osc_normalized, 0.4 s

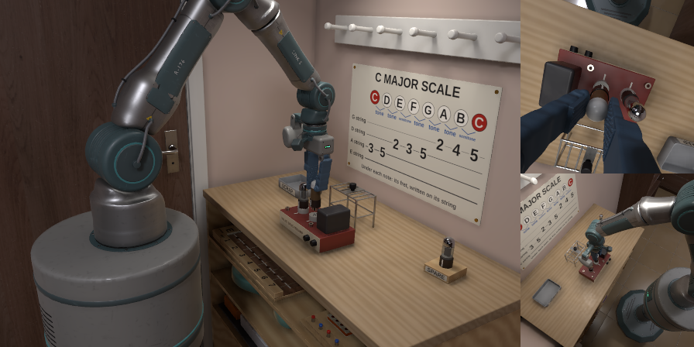R 555 7 1008, 0 0 -100, 11 99 0, 25. Base. Camera -268 -921 1483, 54 77 -34, 82 -57 -1

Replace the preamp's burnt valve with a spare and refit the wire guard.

[0.023, 0.039, 0.395, -0.002, -0.028, 0.056, 1.00, 0.000, 0.000, 0.000]
